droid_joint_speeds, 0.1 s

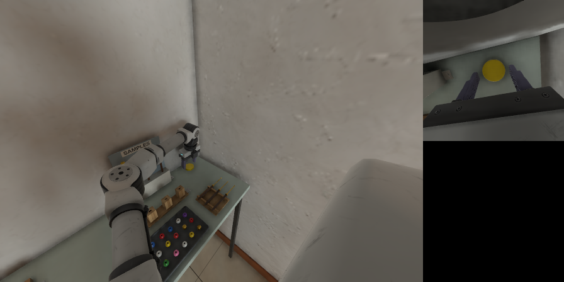R joints 1 97 95 66 92 86 102, 813 -348 31, 18 3 -98, 19 -98 0, 66. Torso joints 538. Base. Camera 241 -56 551, 67 -54 -51, -62 -78 0

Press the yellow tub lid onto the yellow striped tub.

[0.01, -0.10, 0.06, 0.01, 0.06, -0.09, -0.02, 0.40, 0.001, 0.000, 0.000, 0.00]
